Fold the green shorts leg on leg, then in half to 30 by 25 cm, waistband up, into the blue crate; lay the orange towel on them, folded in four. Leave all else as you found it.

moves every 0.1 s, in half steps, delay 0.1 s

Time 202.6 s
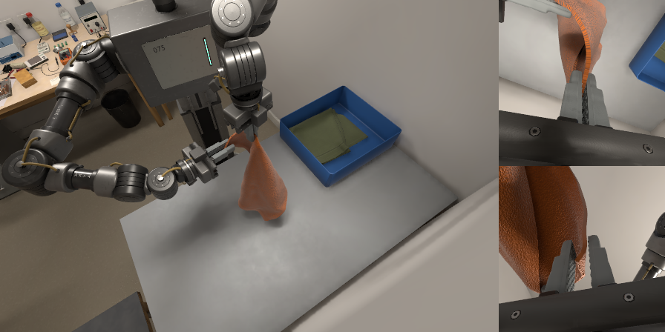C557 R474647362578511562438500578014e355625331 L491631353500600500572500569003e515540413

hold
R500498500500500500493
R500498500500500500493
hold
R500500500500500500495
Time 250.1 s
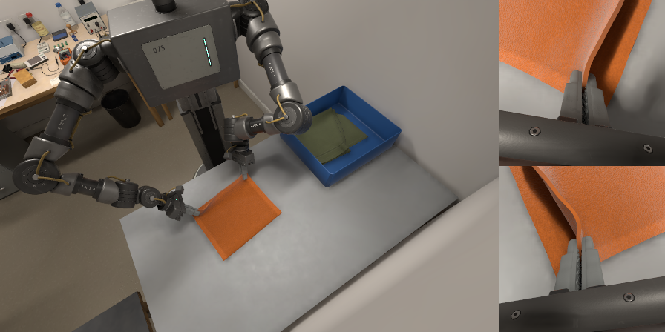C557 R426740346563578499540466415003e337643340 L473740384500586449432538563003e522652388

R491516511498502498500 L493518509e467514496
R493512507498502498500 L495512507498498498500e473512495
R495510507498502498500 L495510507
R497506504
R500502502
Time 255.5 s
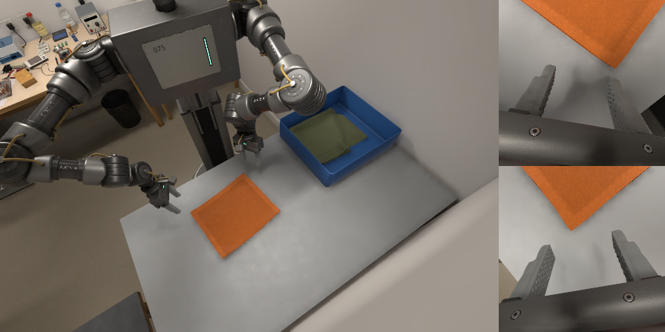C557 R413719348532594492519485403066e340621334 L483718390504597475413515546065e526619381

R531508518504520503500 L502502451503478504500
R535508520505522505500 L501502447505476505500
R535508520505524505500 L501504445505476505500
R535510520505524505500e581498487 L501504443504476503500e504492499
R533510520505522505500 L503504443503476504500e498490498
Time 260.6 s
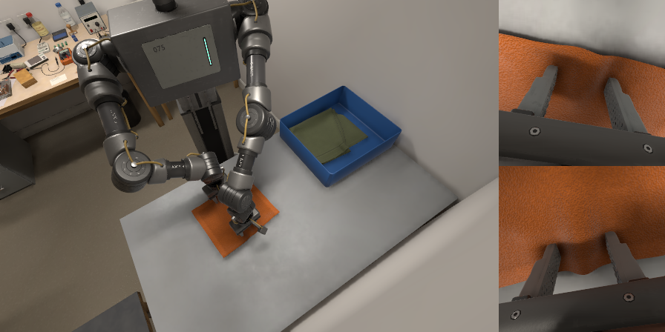C557 R448749367500600500422500438052e404646341 L476749331500600500422500437054e493647381

hold
R498504498500500500503
hold
hold
R500504500500500502497
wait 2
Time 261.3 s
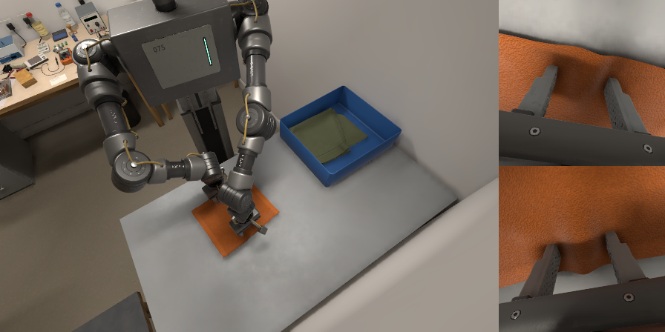C557 R448749367500600500421500438052e404646341 L476749331500600500422500437054e493647381

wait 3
R500504500500498500503
hold
hold
R498504498500500500497
hold
hold
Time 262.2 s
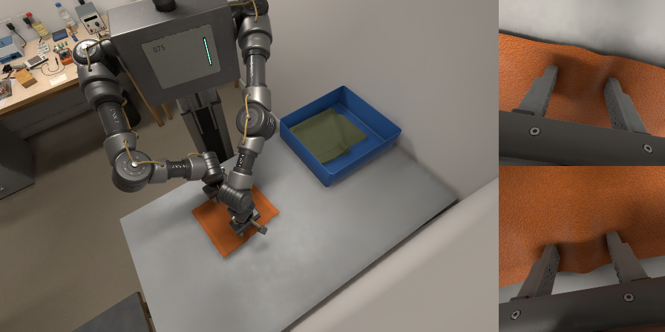C557 R448749367500600500422499438055e404646341 L476749331500600500422500437054e493647381

R498504500500500500509
hold
hold
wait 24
R500504500500500500497 L500504500500500500496
hold
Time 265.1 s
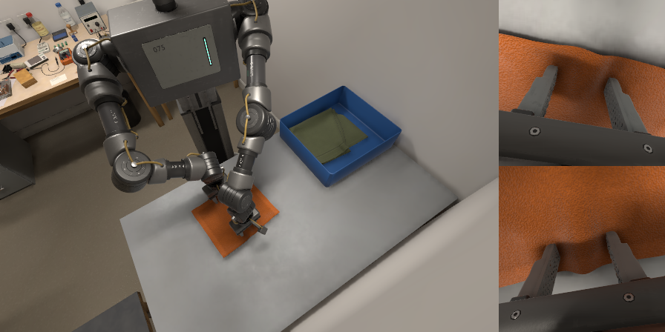C557 R448749367500600500422500438054e404646341 L476749331500600500422500437054e493647381

R498504500500500500497
L502504502500502500497
R498504498500500500497
hold
hold
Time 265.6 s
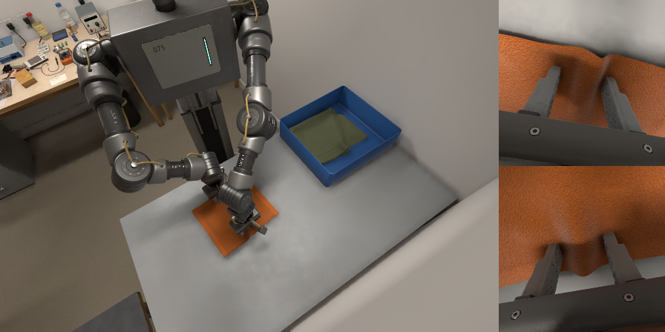C557 R448749367500600499422500438048e404646341 L476749331500600500422500438048e493647381

R500504500500500502497 L500504500500500500497
L500504500500500500496
hold
hold
R498504500500498500497 L502504502502500500497
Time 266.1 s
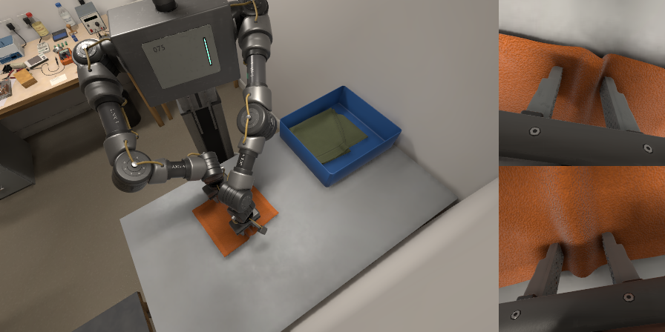C557 R448749367500600500421499438045e404646341 L476749331500600499422499438044e493647381

hold
hold
hold
R500504498500500500500
hold
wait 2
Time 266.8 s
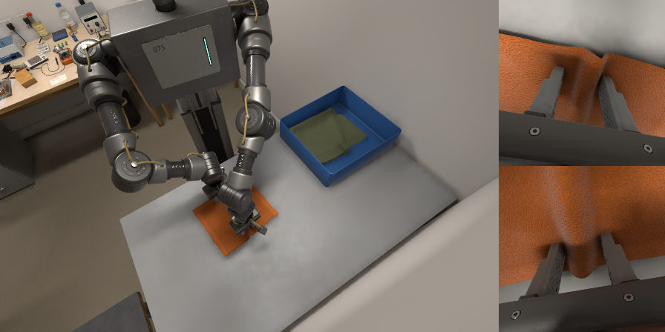C557 R448749367500600500422500438042e404646341 L476749331500600500422500438041e493647381

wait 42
R498504500500500500496 L502504500500500500497
hold
hold
R500504498500500500497
Re504496499
hold
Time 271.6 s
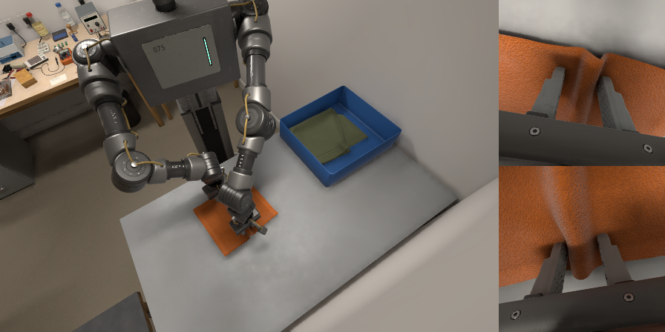C557 R448749367500600500422500438036e404646341 L476749331500600500422500438039e493647381

hold
hold
R498504498500500500497 L500502502500500500496
R498504498500500500508
hold
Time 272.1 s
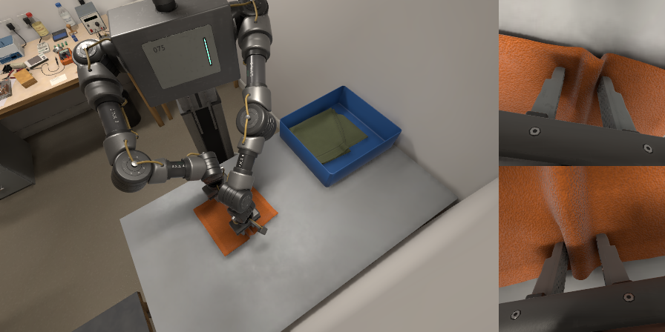C557 R448749367500600500422500438033e404645341 L476749331500600500422500438038e493647381

L500504500
L500504500500500500497
hold
R500504500
hold
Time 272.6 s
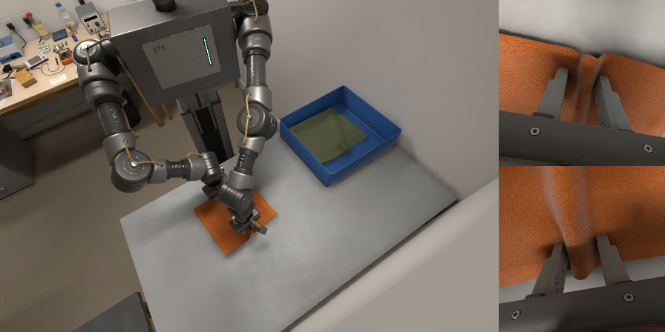C557 R448749367500600500421500438034e404645341 L476749331500600500422499438032e493647381

R500504500500498500496 L502504500500500500497
L502502500500500500496
hold
hold
R498504498500500500496 L500504502500500500497
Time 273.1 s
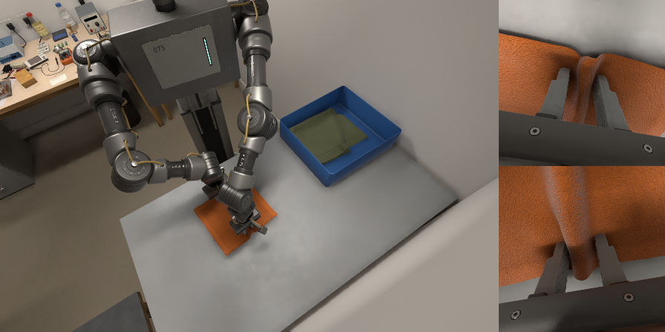C557 R448749367500600500422500438030e404645341 L476749331499600500422499438028e494647381

hold
R498504498500500500497
hold
R500504500500500502497 L500502500502500500497
hold
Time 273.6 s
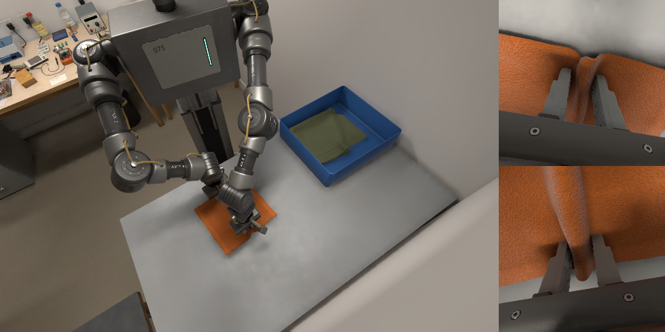C557 R448749367500600500422500438022e404645341 L476749331499600499422499437023e494647381

L500504500500500500497
hold
hold
hold
R498504500500500500496 L502502502500500500497
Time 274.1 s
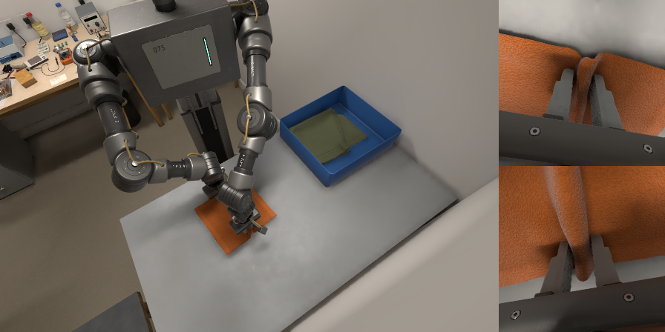C557 R448749367500600500422500438022e405645341 L476749331499600500422499437020e494647381

hold
hold
L500504500
R500504500500500500495 L500504500502502498496
hold
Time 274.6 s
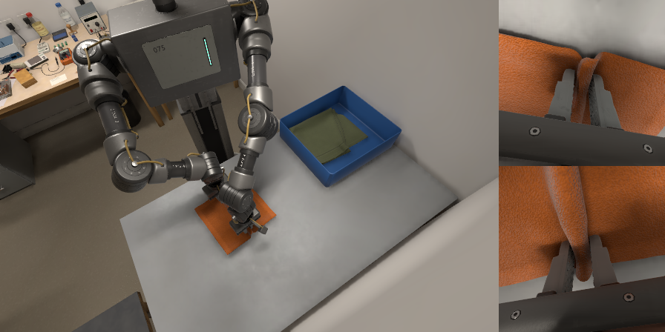C557 R448749367500600500422500438015e405645341 L476749331499600500422499437015e494647381

L500502500500500500500
hold
hold
hold
R498504500500498500492 L500502500500500500492
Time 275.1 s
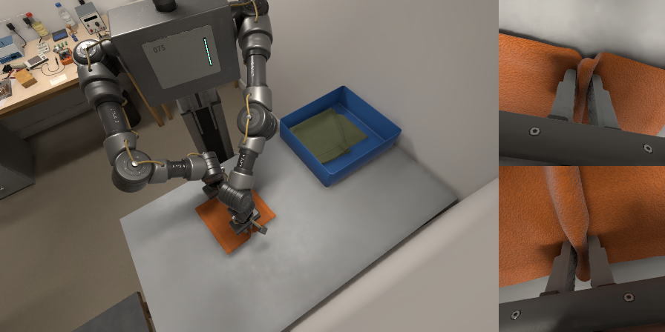C557 R448749367500600500421500438015e405645341 L476749331500600500422500437015e494647381

R498504500500498500492 L500502500500500500492
R498504500500500500492 L500502500500500500492
R498504500500500500494 L502502500500500500495
R498504500500500500495 L502502500500502500495
R498504500500500500495 L502502500500502500495
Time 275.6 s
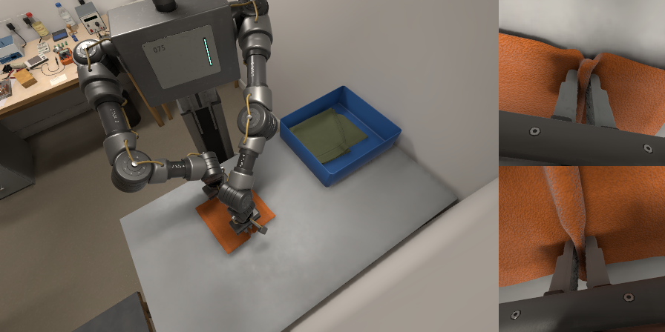C557 R448749367500600500422500438010e405645341 L476749331499600500422499437011e494647381

R498504500500500500495
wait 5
R498498500 L500498500
R498494500 L500492500
R498486500 L502484500
R500480500 L502478500
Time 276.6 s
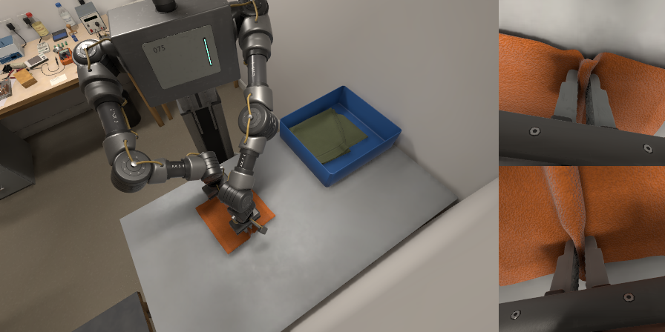C557 R448748367500600500422500438009e404645341 L476748331499600500422499438011e495647380

R500472500 L502472500
R500470500 L500470500
R500468502 L500468500
R498468500 L502468500
R498470500 L500470502
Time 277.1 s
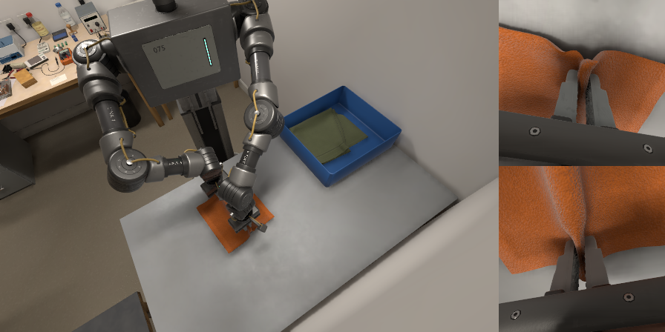C557 R448743367500600500422500438009e404640339 L476743331499600500422499438011e500642379

R500474502 L500474500
R500480502 L500480500
R500486502 L500486500
L500492500
R500498500
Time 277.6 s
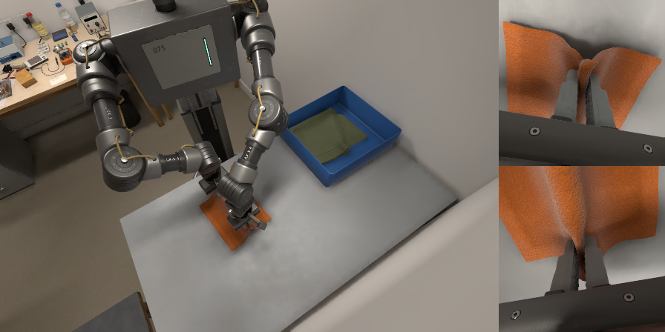C557 R448736367500600500422500438009e404637338 L476736331499600500422499438011e503638378

hold
hold
R500494500 L500496500
R500490500 L500490500
R500484500 L502484500
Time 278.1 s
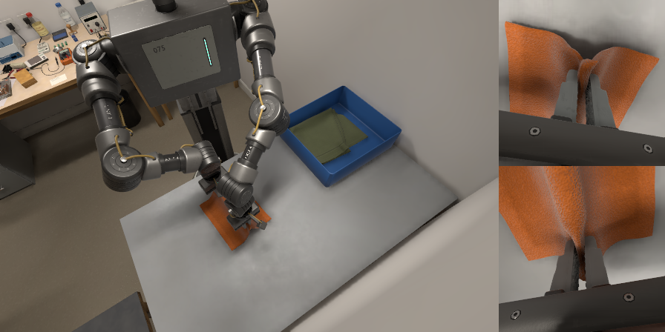C557 R448736367500600500422500438009e404636338 L476736331499600500422499438011e503637378

R500480502 L500480502
R500476502 L500476502
R498472502 L500470502
R498466500 L500464500
R500462500 L500462500e509466495
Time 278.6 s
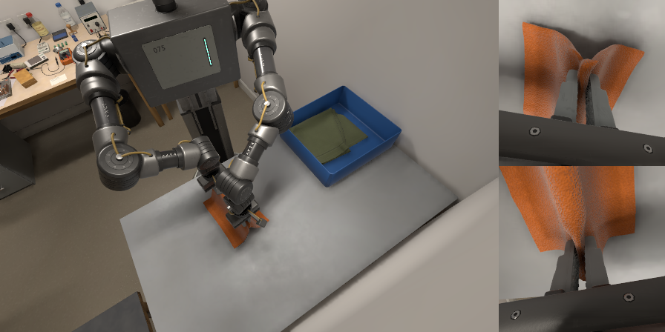C557 R448730367500600500422500438009e404633337 L476730331499600500422499438011e506634378

R500458500 L500458500
R500454502 L500454500
R500454502 L502454502
R500454500500498500500 L504454501500498498500
R502454498500494500500 L511454505500494498500
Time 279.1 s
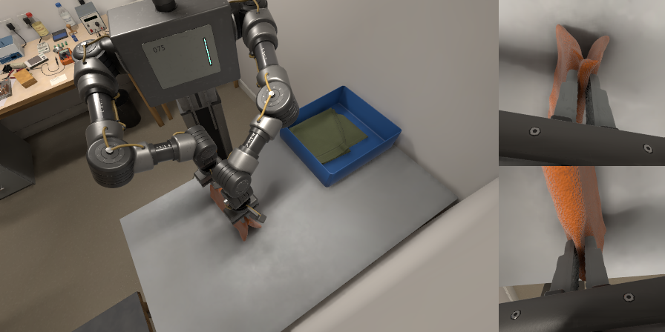C557 R448719367500600499422500438009e404625335 L477719331499600500422499438011e509626377

R504454497500490502500e503458496 L517454508500490500500e526462501
R505454495500484502500e506452499 L526454513502484500500e533456506
R509454495500480500500e508442501 L532454516502480500500e535448507
R511454492500476500500e509434505 L539454519500476500500e545450508
R513454490502472500500e509440507 L543454523500472500500e553456517
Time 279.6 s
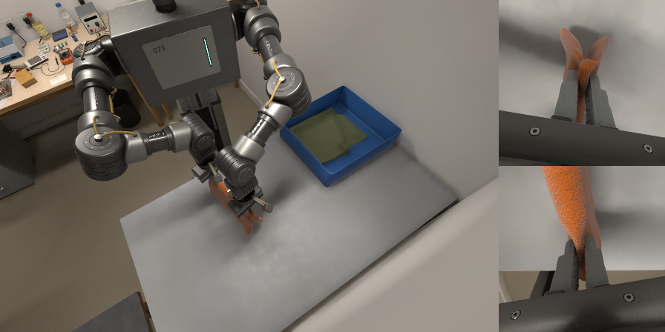C557 R449708365500600499430500429009e404614335 L482708334500600500430500429010e516616377

R515454490500470502500e505450505 L546454524500470500500e553454517
R517454488500468500500e503456506 L546454526502468500500e549454520
R516454486500468500500 L544454527502468500500e547456522
R518454486500468500500 L544454529500468500500e548452526
R518452486500470500500 L540454527500470500500e544454527
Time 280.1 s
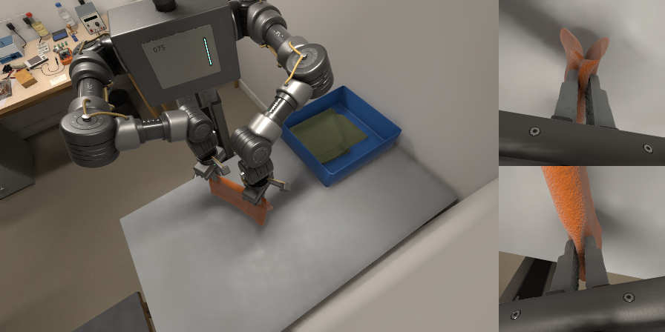C557 R453696362500600500450500414009e406601336 L493697340500600500449500414010e528605382

R519454487500472500500 L536454526500472500500e538460525
R517456488500476500500 L531456522502474500500
R515458488500480500500 L527456519502478500500e525464521
R509464493500484500500 L518462514500484500500e514458518
R507468495500488500500 L513468510500488500500e508460515
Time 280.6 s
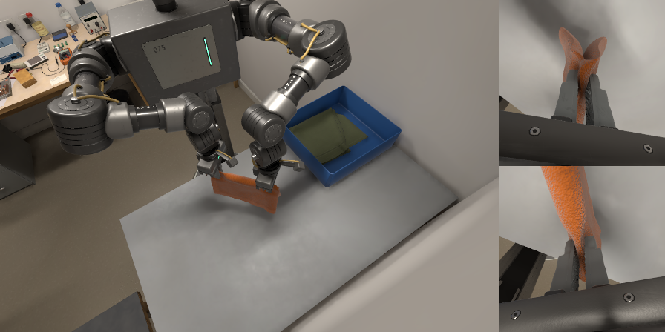C557 R457686359500600500468500405009e406592338 L501686345500600500468500405010e538595388

R504472497500492500500 L509472507500492500500e505478509
R502476498 L505476505500494500500e505486507
R502482498500496502500 L503482504
R502486500 L502488502
R500492500 L502492500
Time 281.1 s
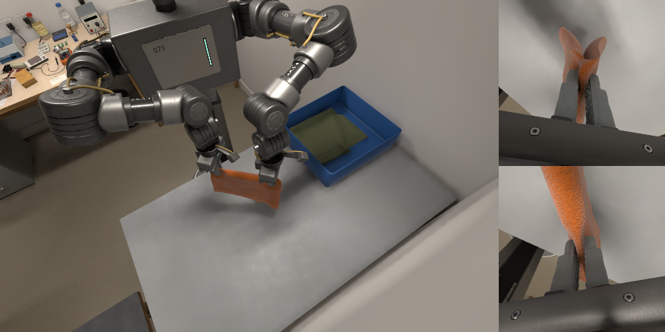C557 R458680358500600500473500404009e405587339 L503680346500600500473500404010e540589391

hold
hold
hold
hold
hold
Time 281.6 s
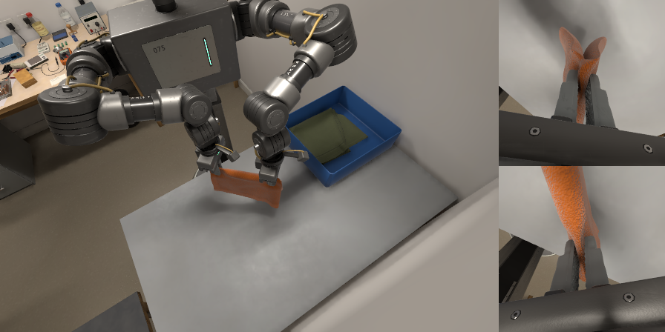C557 R458679358500600500473500404009e406586340 L503679346500600500473500404010e540588391

hold
hold
hold
R498500500
hold
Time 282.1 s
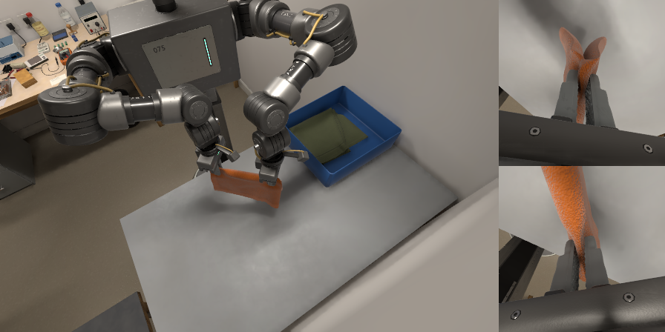C557 R458679358500600500473500404009e405586340 L503679346500600500473500404010e540588391

hold
B500500506
B500500516
B500500528
L504500501500498500500 B500500538
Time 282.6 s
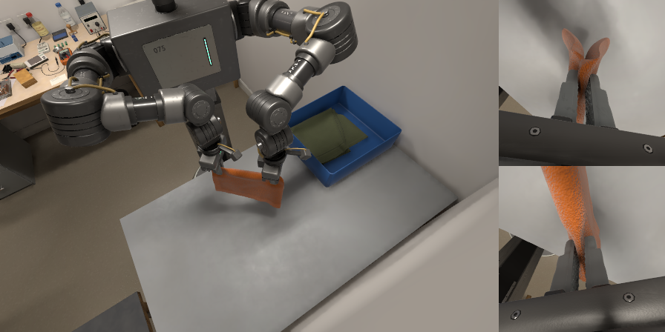C557 R461679359500600500476500403009e408586339 L505679348500600500475500403010e541588393

R504498503 L504500503 B500500548
L504500503 B500500556
L503498504500498500500 B500500563
B500500570
R500500502500498500500 B500500575
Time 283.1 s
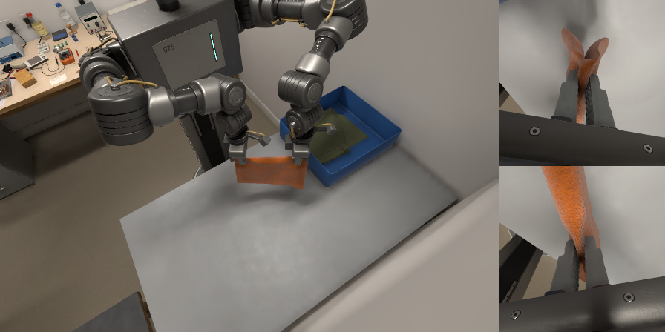C557 R481679368500600500495500400009e431586338 L527679367500600500495500400010e552588415

B500500579
L502500502 B500500581
B500500583
B500500581
B500500579
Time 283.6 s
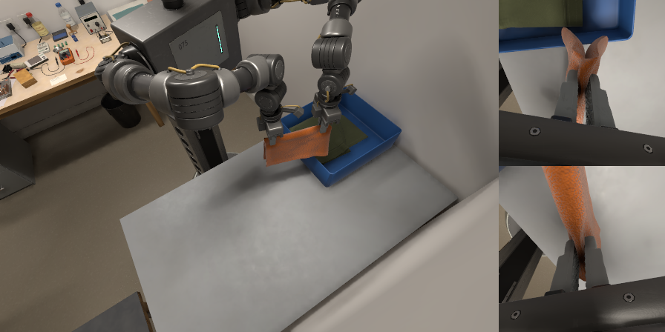C557 R507679389500600500525500403009e466586345 L551679401500600500525500403010e560588453

B500500576
B500500572
B500500564
B500500557
B500500548
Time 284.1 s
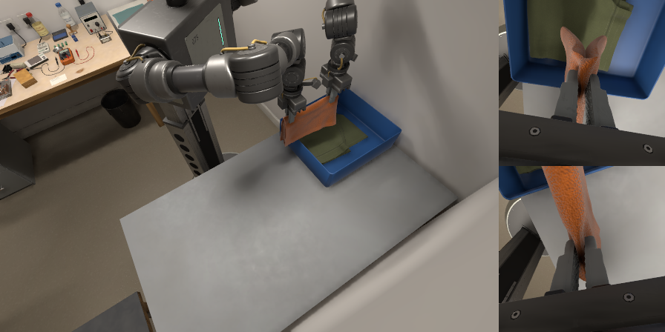C557 R522679411500600500547500412009e496586360 L562679433500600500547500412010e558588490

R496500497 L497498496 B500500540
B500500529
B500500518
hold
R499498496500500500500 L499500496
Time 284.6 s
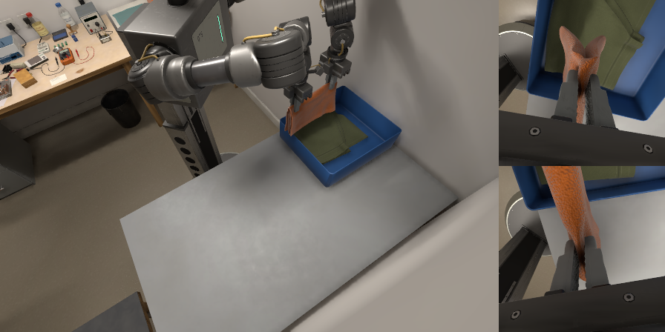C557 R528679424500600500559500419009e509587370 L565679451500600500559500419010e553588507

hold
hold
R498500500
hold
hold
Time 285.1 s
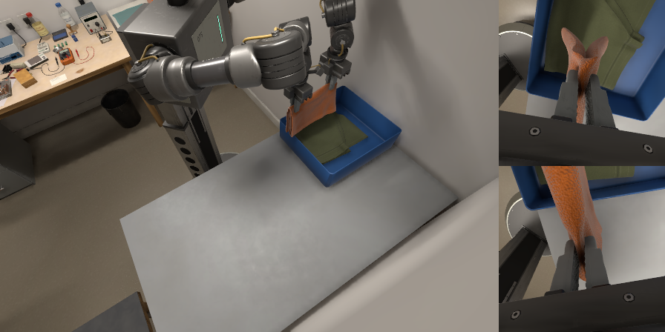C557 R528679423500600500558500419009e509586370 L565679450500600500558500419010e553588507

hold
hold
R500500500500500500500 L500500500500500500500
hold
hold
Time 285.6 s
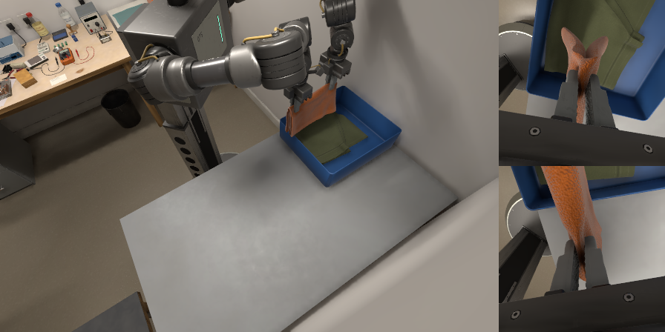C557 R528679423500600500558500418009e509587370 L565679450500600500558500419010e553588507

hold
hold
hold
hold
R504498497498500498500 L504498497498498498500
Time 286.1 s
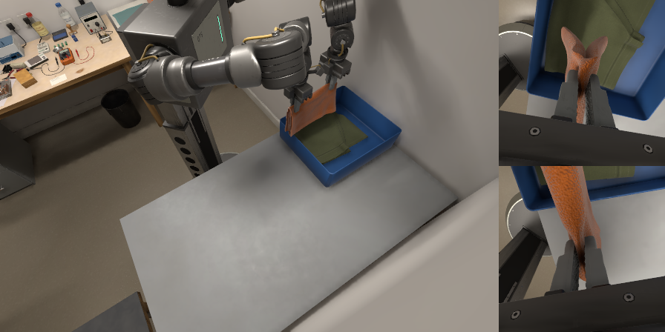C557 R528679423500600500558500418009e509587370 L565679450500600500558500418010e553588507

R510498497 L512498496
R515498494494500497500 L519498493496500497500
R521500493491500495500 L525498491493500495500
R529500490489500493500e500478530 L531498490489500491500
R533498490489500491500e499470536 L537498487487500492500
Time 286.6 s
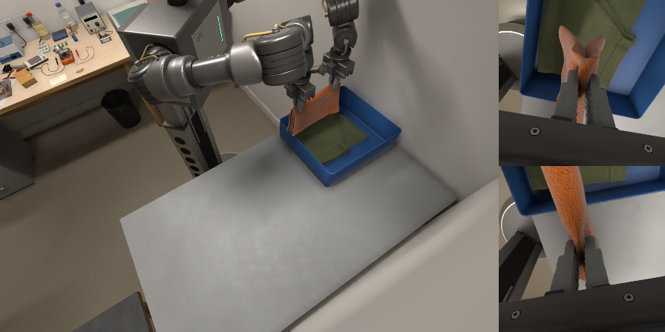C557 R531679422502600496557495418009e510586372 L568679449502600496558496418010e553589507

R539496489487500490500e499474538 L543498486487502490500
R541496489487502490500e503488538 L546498484487502490500
R544498484485502490500e503492538 L546500482485502490500
R544500484485502490500 L548500482485502490500
R544502484485502490500 L548500482484502488500
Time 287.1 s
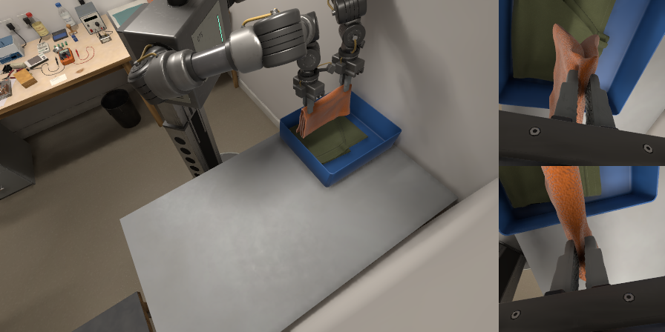C557 R541679419510598485555482418009e510581381 L579679445509598485555482419010e554591510

R543500486485502490500 L548500482484502488500
R542502484482502488500 L546502482484502488500
R542504484482502488500 L546506482484502488500
R542510484485502490500 L546510482484502488500
R538514485485504490500 L544514482485504490500
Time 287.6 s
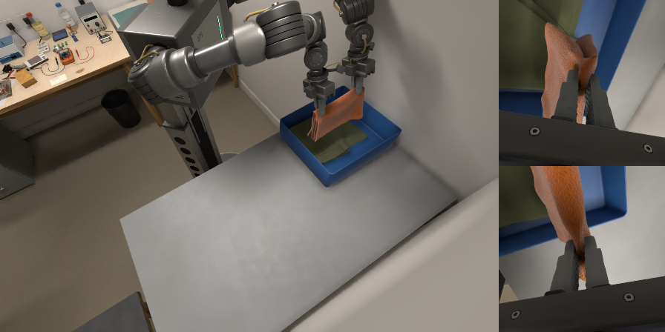C557 R552680415517595472551467421009e511582390 L590680440517595473552468421010e555595513

R536522485485504490500 L540522481485504490500
R532528486484502488500 L536526481484502488500
R526532486485502490500 L530530484484502488500
R521532489487502490500 L524528487485502490500
R517528492489502491500 L519526487489502491500
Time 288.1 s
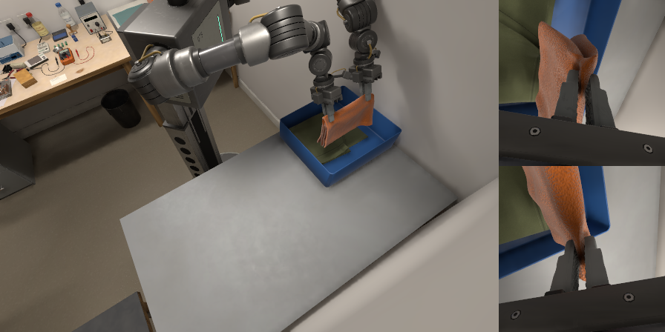C557 R560686412523589461546454424009e514589398 L599686436523589461547455424010e557603515

R513524492489502493500 L517522490491502493500
R509518493491502495500e504528516 L513516492493502495500e503514506
R505514495 L509512495493500495500e501510506
L503506496496500497500
R500502498498500498500
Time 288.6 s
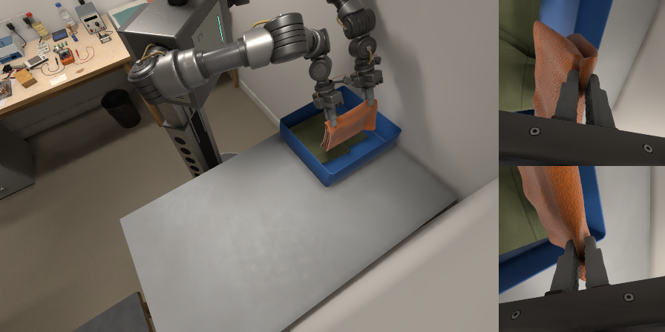C557 R563691410527585455544448427009e515595403 L603691434527585455544448427010e557608516

L500498500
hold
hold
hold
hold
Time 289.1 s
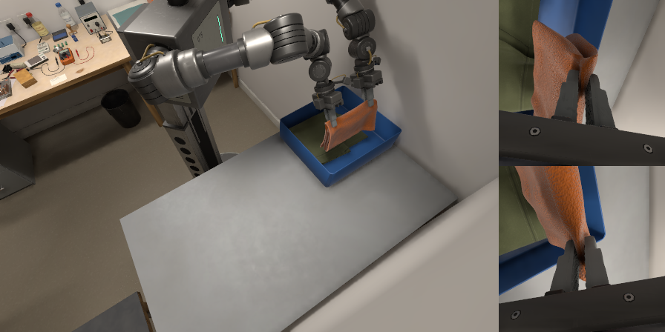C557 R563691410527585455543447427009e515596403 L603691434527585455544448427010e557608516

hold
hold
hold
hold
hold
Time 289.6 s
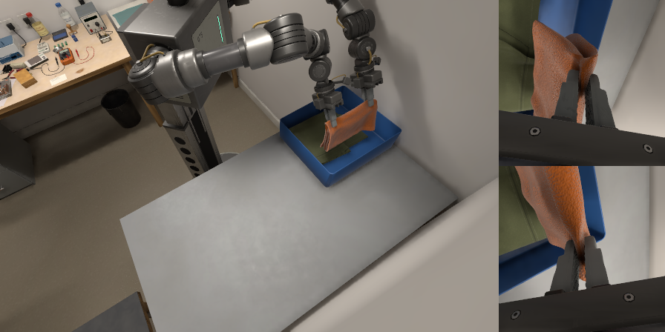C557 R563691410527585455543447427009e515596403 L603691434527585455544448427010e557608516

hold
R500504500 L500504500
R500508498 L502508498
R500514498 L502514498
R501516496500500500500 L502516498
R501520496 L502522498500500500500
R501524496 L501526496
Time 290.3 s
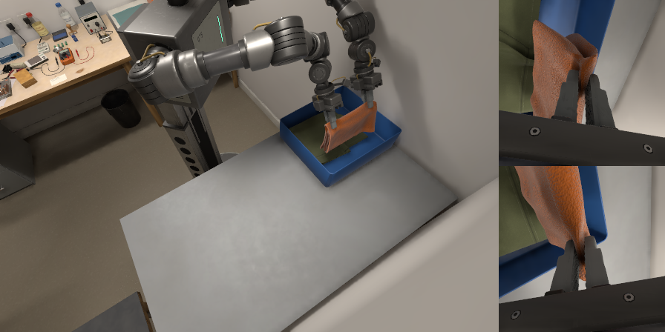C557 R563693410527585455544448427009e515598403 L603693433527585455544448427010e557610516

R501530496500500500500 L503530494502500500500
R501534496502500502500e505532493 L503532494
R503536494e506542485 L503536496
R501538494 L501540496500500500500
R499540496500500500500 L502538498
